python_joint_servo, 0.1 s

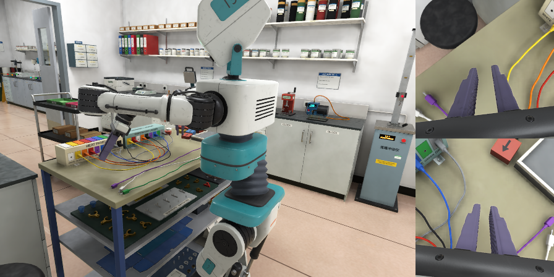R joints 98 35 -105 103 67 -94 121, 530 -247 85, 31 -41 -86, -80 -60 -1, 17. L joints 95 37 -102 103 -113 98 -55, 520 262 85, 26 43 -86, 86 -51 1, 25. Torso joints 369. Base. Camera -395 849 471, 53 -80 -28, -82 -56 4
right.servo_j([1.707, 0.611, -1.829, 1.790, 1.175, -1.645, 2.116])
right.gripper.move(0.017)
left.servo_j([1.666, 0.642, -1.772, 1.790, -1.966, 1.716, -0.960])
left.gripper.move(0.025)
torso.move(0.369)
base.move(0.000, 0.000, 0.000)

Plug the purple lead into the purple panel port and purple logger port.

right.servo_j([1.702, 0.662, -1.819, 1.837, 1.212, -1.716, 2.243])
left.servo_j([1.661, 0.643, -1.767, 1.817, -1.908, 1.796, -0.796])
